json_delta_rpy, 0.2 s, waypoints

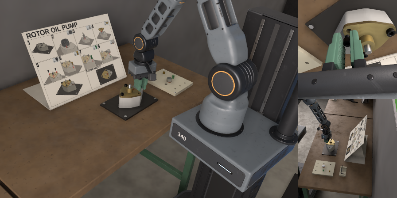R 90 -361 101, 0 0 -100, 98 -18 0, 12. Base. Camera 832 405 737, -61 -58 -55, -74 66 11

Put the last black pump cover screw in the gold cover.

{"arm": {"position": {"x": 2.1, "y": -0.6, "z": -3.7}, "rotation": {"roll": -0.1, "pitch": 0.1, "yaw": 3.0}, "grip": 0.00}, "base": {"forward": -0.1, "left": 0.0, "turn_left": 0.0}}
